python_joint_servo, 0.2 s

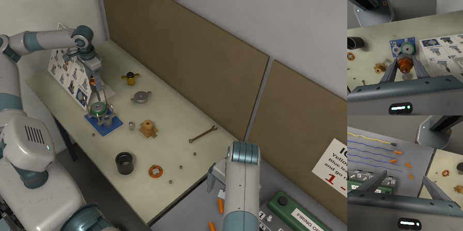R joints -7 122 26 114 -54 91 -146, 423 -428 317, 0 0 -100, 0 100 0, 128. L joints 122 63 -101 114 110 -99 48, 496 368 234, 0 0 -100, 7 100 0, 51. Torso joints 660. Base. Camera 11 -585 1202, 47 45 -76, 69 -72 1
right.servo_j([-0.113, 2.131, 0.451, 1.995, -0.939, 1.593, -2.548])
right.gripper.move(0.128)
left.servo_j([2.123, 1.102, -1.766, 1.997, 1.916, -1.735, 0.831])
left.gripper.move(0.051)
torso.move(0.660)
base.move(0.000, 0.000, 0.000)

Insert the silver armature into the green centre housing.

right.servo_j([-0.114, 2.130, 0.450, 1.994, -0.940, 1.593, -2.549])
left.servo_j([2.082, 1.162, -1.786, 2.040, 1.862, -1.709, 0.807])
left.gripper.move(0.041)
